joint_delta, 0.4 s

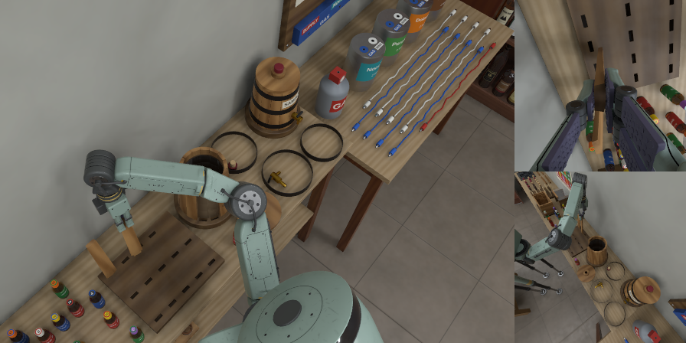R joints 13 124 -78 78 -52 109 148, 620 279 208, -11 -3 -99, -95 -29 11, 10. Torso joints 611. Base. Camera -23 193 1496, 46 -21 -86, -33 -94 6

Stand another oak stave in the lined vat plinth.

R706498570613524475684490 T501 B500500500
